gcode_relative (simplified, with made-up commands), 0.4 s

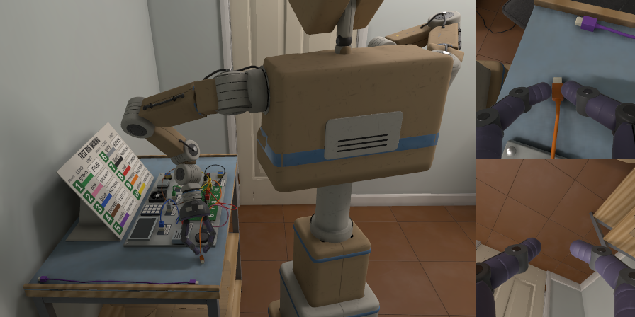R 322 -254 231, 17 4 -98, -26 97 0, 26, tips 0 -21 146, 0 21 147. L 37 398 38, -65 -4 -76, -6 100 0, 8, tips 0 14 144, 0 -11 144. Base. Camera -842 430 772, 88 -16 -45, -20 -98 -5

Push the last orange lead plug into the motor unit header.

T1 G91 G1 X0.0 Y-0.3 Z-0.1 A0.0 B0.0 C0.0 S25.8
T2 G91 G1 X0.4 Y1.2 Z-18.5 A-0.2 B-1.1 C-0.5 S17.9
T2 M100 (thumb) 0.0 1.6 1.3
T2 M100 (index) 0.0 -3.6 2.3
